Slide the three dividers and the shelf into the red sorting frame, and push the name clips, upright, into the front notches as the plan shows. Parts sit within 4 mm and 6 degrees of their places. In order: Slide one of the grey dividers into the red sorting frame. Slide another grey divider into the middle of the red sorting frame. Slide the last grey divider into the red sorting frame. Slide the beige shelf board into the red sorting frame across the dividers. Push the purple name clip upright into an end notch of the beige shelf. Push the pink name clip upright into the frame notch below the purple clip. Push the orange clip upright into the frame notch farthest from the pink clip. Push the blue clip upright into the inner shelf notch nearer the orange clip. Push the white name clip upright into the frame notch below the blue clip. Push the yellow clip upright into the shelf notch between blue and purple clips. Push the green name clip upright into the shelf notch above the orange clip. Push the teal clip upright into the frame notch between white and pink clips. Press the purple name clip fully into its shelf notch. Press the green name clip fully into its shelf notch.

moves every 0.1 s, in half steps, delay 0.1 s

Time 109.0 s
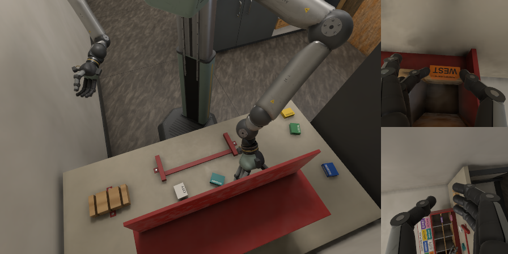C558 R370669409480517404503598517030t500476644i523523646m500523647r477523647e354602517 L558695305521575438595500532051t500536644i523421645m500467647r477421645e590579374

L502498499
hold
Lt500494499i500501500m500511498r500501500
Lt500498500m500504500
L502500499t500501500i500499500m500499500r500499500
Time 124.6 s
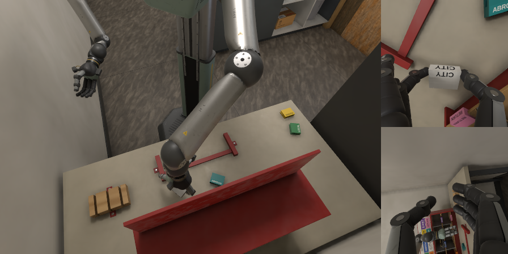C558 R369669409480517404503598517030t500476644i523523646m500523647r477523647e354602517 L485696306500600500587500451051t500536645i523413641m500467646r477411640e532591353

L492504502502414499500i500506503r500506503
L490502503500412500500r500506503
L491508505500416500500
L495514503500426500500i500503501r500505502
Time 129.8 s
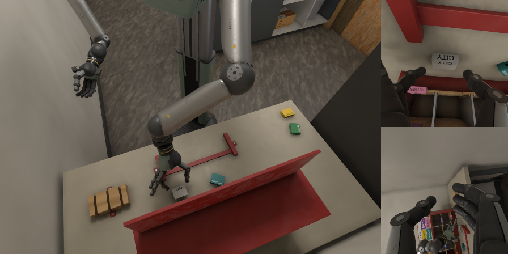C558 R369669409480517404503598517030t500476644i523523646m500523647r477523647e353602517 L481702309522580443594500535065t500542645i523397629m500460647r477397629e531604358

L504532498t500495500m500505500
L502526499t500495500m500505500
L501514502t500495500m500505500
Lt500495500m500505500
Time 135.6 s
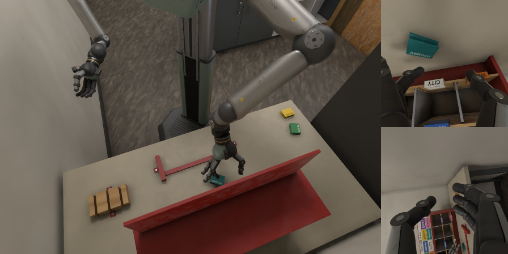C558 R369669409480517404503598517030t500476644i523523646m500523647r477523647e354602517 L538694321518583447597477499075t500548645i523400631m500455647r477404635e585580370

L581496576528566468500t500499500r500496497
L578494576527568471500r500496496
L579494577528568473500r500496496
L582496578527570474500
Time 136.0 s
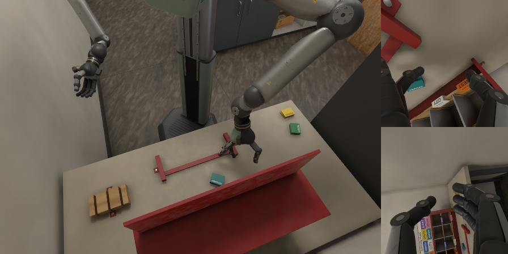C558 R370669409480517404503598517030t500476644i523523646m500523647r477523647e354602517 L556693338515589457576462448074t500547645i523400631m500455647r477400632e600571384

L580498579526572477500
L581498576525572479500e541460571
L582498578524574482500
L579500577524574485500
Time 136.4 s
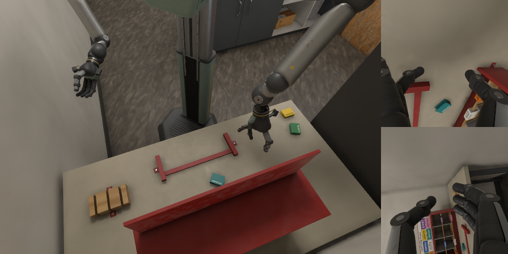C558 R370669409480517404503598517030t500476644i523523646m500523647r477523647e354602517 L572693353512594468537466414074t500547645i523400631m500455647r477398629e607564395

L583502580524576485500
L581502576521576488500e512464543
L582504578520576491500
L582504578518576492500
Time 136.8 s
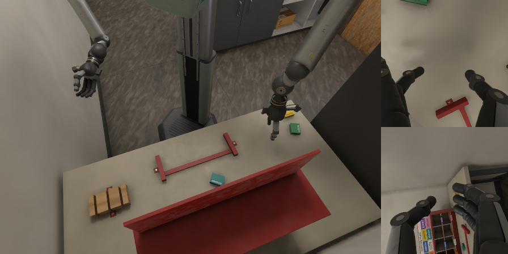C558 R370669409480517404503598517030t500476644i523523646m500523647r477523647e353602517 L589694369507597479482481404074t500547645i523400631m500455647r477398629e611555406

L583504580519576494500
L580506579519576497500e498480505
L579506577518576499500
L577504574516572500500
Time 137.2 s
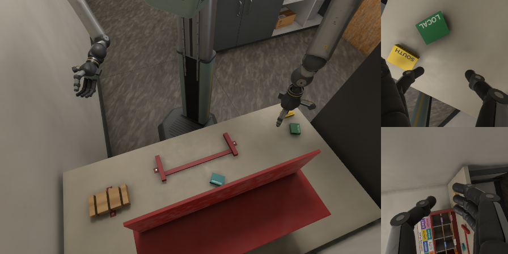C558 R370669409480517404503598517030t500476644i523523646m500523647r477523647e353602517 L607696386503600491432495427074t500547645i523400631m500455647r477398629e611549409

L560502558513556502500
L541502541508540502500
L520500523503522501500
hold
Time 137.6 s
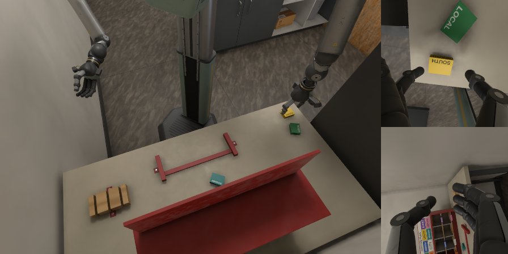C558 R370669409480517404503598517030t500476644i523523646m500523647r477523647e353602517 L620696399500600500407500462074t500547645i523400631m500455647r477398629e610549407

L499498503
hold
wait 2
L498500501
hold
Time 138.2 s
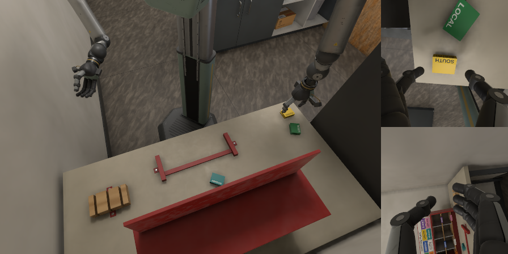C558 R370669409480517404503598517030t500476644i523523646m500523647r477523647e353602517 L621696399500600500406500465074t500547645i523400631m500455647r477398629e610549406

L498500501
hold
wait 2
L503514501t500497500i500498498m500503500
L504530500t500496500m500505500e493532467
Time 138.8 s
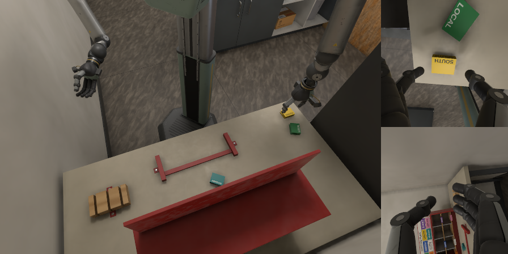C558 R370669409480517404503598517030t500476644i523523646m500523647r477523647e353602517 L621697399500600500406500465074t500547645i523400631m500455647r477398629e610549406

L506538499500502500500t500495500e488542454
L504538500t500495500m500505500e488540461
L500534500t500495500m500505500e490540469
L498526501t500495500m500505500
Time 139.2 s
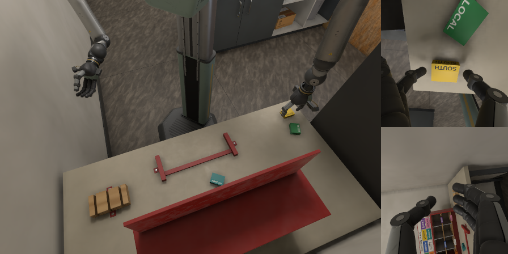C558 R370669408480517404503598517030t500476644i523523646m500523647r477523647e353602517 L622704399500600500406500466065t500543645i523400632m500460647r477398629e608557398

L502514504t500495500m500505500
Lt500495500m500505500
L500498504t500495500m500505500
Lt500499500m500501500
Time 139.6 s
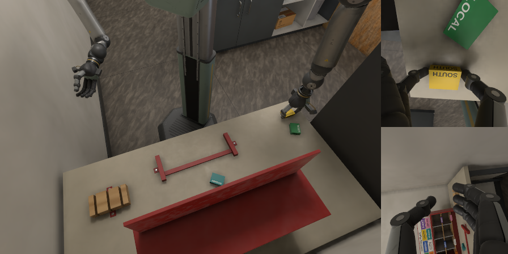C558 R370669408480517404503598517030t500476644i523523646m500523647r477523647e354602517 L622708398500600500406500466054t500537645i523400632m500466647r477398629e607561396

Lt500497500i500498498m500506499r500501501
L501494502t500494499i500501500m500511498r500504504
L501476502t500491499i500504503m500515497r500506505
L497456499500498500500i500506504m500513497r500506505
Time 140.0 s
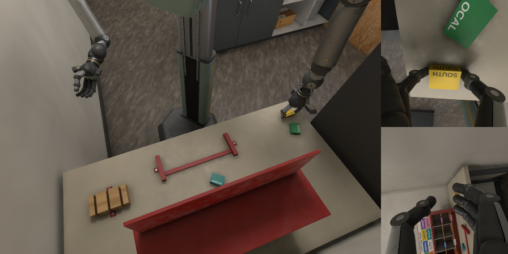C558 R370669408480517404503598517030t500476644i523523646m500523647r477523647e354602517 L622708398500600500406500466052t500537645i523402633m500467647r477399630e607561396

L481444483500484500500t500490498i500504503m500514497r500506505e505440525
L463444461500468500500t500490498i500502502r500506505
L443464438500450500500r500507505
L425486418500434500500i500500499
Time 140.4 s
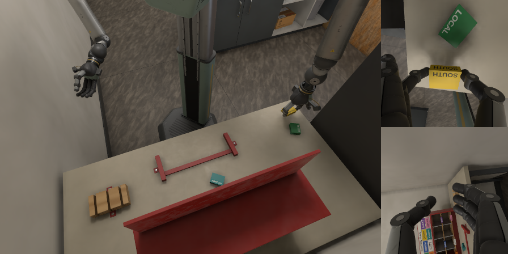C558 R370669409480517404503598517030t500476644i523523646m500523647r477523647e353602517 L617696393500600500413500451051t500536645i523411640m500468647r477407637e608549402

L419502410503428501500
L419504412503428501500i500503502r500504502
L420502409500426500500i500507504r500505503
L420500414499426498500
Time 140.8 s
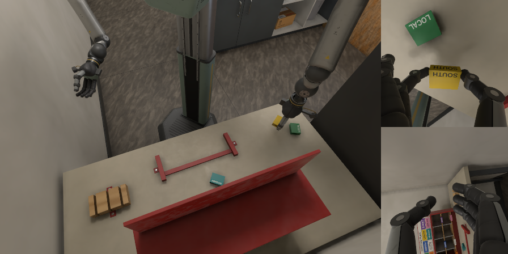C558 R370669408479517404503598517030t500476644i523523646m500523647r477523647e353602517 L601696376500600500445500417051t500536645i523411640m500468647r477412640e608552399

L419500412499426498500i500504502r500505502
L419502412500428500500i500503501r500503501
L419502410500426500500i500503501r500503501
L423502414502428499500i500503501r500504502
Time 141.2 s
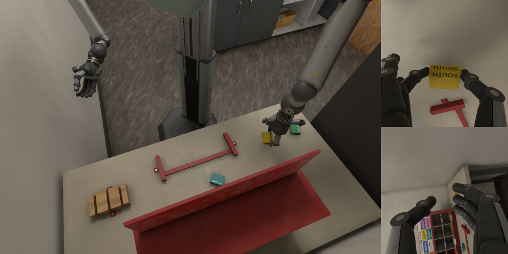C558 R370669409480517404503598517030t500476644i523523646m500523647r477523647e353602517 L583697356500600500496500400051t500536645i523418643m500468647r477418643e605562392

L427508421500434500500i500503501r500504502
L435516431499442498500
L463528461499464498500
L486536487
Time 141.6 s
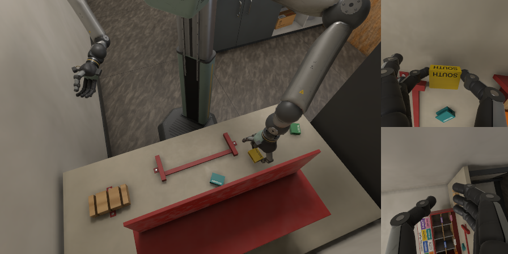C558 R370669408480518404503598517030t500476644i523523646m500523647r477523647e353602517 L566700337500600500548500412051t500536645i523422645m500468647r477422645e596575380

L500526504
hold
hold
L499496503500500500500
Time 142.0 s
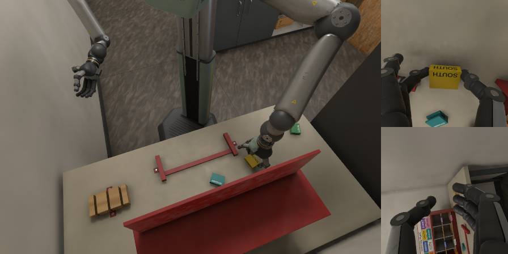C558 R370669409480517404503598517030t500476644i523523646m500523647r477523647e353602517 L566704337500600500550500413051t500536645i523422645m500468647r477422645e595577379

hold
L500500500
L501506502497500504500
L502510504496500505500
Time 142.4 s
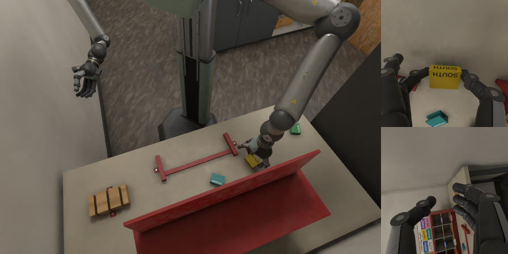C558 R370669408480517404503598517030t500476644i523523646m500523647r477523647e353602517 L566704337500600500550500413051t500536645i523422645m500468647r477422645e595578379

L502512504496500505500
L501512502497500506500
hold
hold
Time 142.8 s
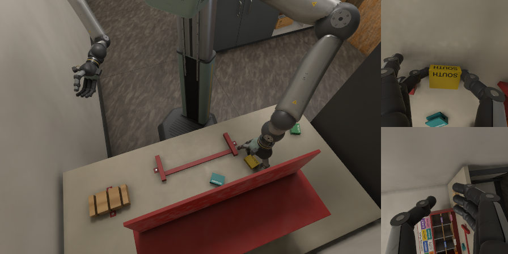C558 R370669409480517404503598517030t500476644i523523646m500523647r477523647e353602517 L566707337496600498550500413051t500536645i523422645m500468647r477422645e595578380

L499498503
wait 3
L499500503t500495499m500507499
Lt500501500m500501500e493498492
Lm500499500
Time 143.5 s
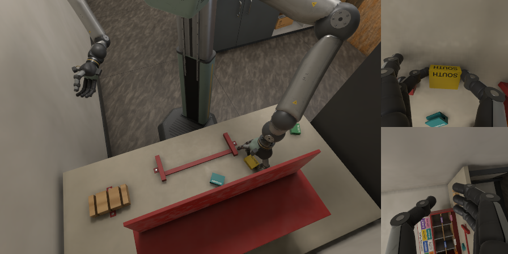C558 R370669409480517404503598517030t500476644i523523646m500523647r477523647e353602517 L566708337496600497550500413051t500536645i523422645m500467647r477422645e595578380

L500498500
Lt500501500m500499500
Lm500499500
Lt500505500i500498499m500495500r500498499
Lt500508500i500488494m500491500r500487493
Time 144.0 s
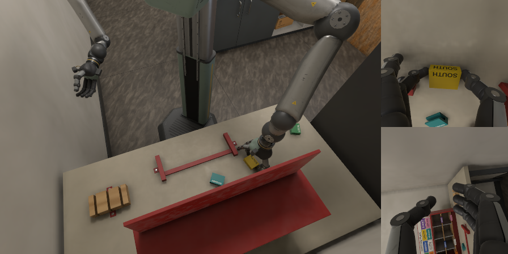C558 R370669409480517404503598517030t500476644i523523646m500523647r477523647e354602517 L566708337496600497550500413056t500538645i523422645m500465647r477422645e594577379

Lt500509500i500483491m500490500r500486492
L499494503t500506500i500486492r500486492
L499480503t500503500i500488491m500497500r500487491
L501464502497500504500i500491493r500490492
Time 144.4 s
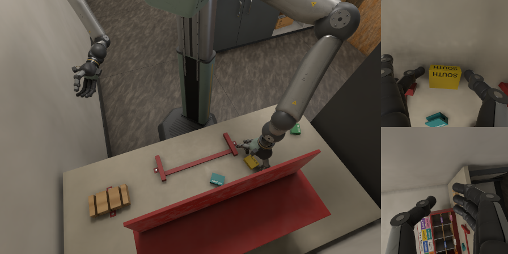C558 R370669408480517404503598517030t500476644i523523646m500523647r477523647e354602517 L566707337496600497550500413073t500546645i523406637m500455647r477406637e595576379

L505458504492500514500i500493494
L509464509484500525500i500496496r500496496
L514476513480500534500r500497498
L514486513479500537500
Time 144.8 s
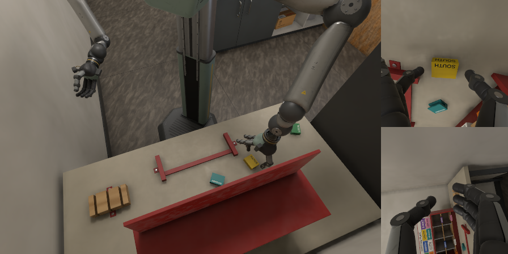C558 R370669408480517404503598517030t500476644i523523646m500523647r477523647e354602517 L567700338483598489550499413074t500547645i523401632m500455647r477402633e602568387

L515488510479500537500i500498498r500496496
L513490507480500534500
L508494507485500527500i500498498r500498498
L507494508491500516500
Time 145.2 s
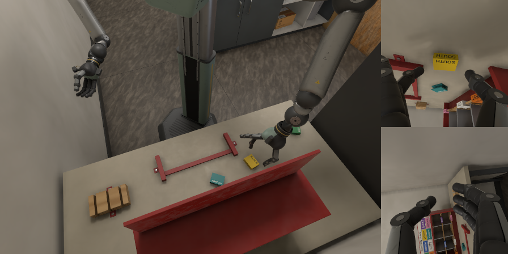C558 R370669409480517404503598517030t500476644i523523646m500523647r477523647e354602517 L569698339459588476550500413074t500547645i523403634m500455647r477398629e604565390

L503496505496500509500i500498498
Li500497497
hold
hold
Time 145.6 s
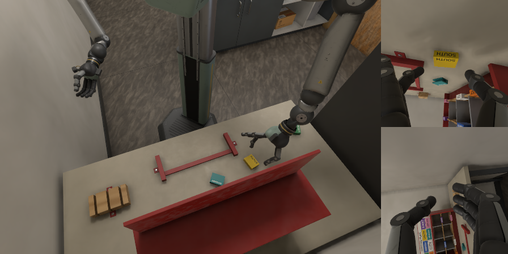C558 R370669408480517404503598517030t500476644i523523646m500523647r477523647e354602517 L570697339454585474550501413074t500547645i523405635m500455647r477397629e604565390

L497514499t500499500i500492493m500501500
L494528497t500495500m500505500
L493536499i500493494
L496536500m500505500
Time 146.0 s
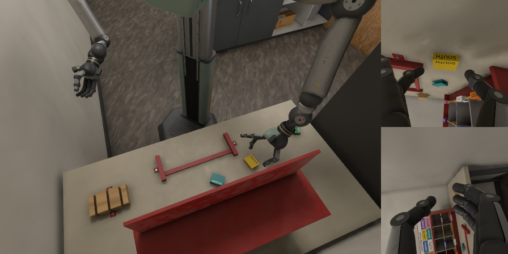C558 R370669409480517404503598517030t500476644i523523646m500523647r477523647e354602517 L569701339454585474550501413070t500545645i523401633m500458647r477397629e602570388

L498532501t500496500m500505500
L499526503t500495500m500505500
L499514503m500505500
Lt500495500m500505500
